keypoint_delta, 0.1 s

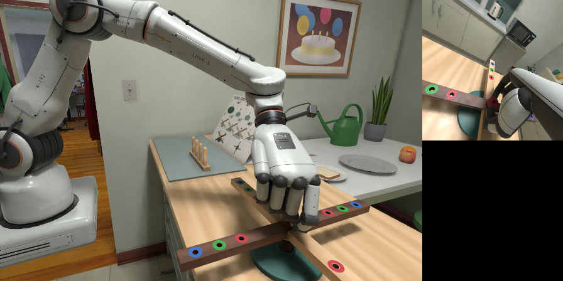R 158 279 380, 1 100 1, 10 0 -100, 14, tips 24 41 155, 25 89 157, 9 63 90, -14 60 80, -31 60 72. Base. Camera 367, 0 28 96, 100 -1 0

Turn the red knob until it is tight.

R502500502506500484487500513t501506497i501494497m500500500r500500500l501499501 B500500500
